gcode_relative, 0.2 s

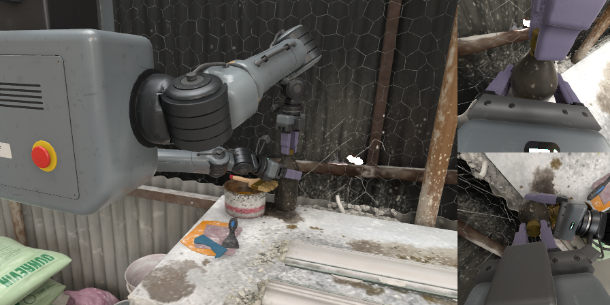R 640 -304 215, 0 0 -100, -88 48 0, 29. L 647 -311 135, 70 -64 -31, -68 -74 0, 79. Base. Camera -427 -467 498, 91 32 -27, 34 -94 2

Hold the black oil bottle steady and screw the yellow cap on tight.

T1 G91 G1 X0.3 Y-0.4 Z-0.1 A-0.2 B0.0 C-22.2 S18.8
T2 G91 G1 X0.0 Y0.0 Z0.0 A0.0 B0.0 C0.0 S73.1
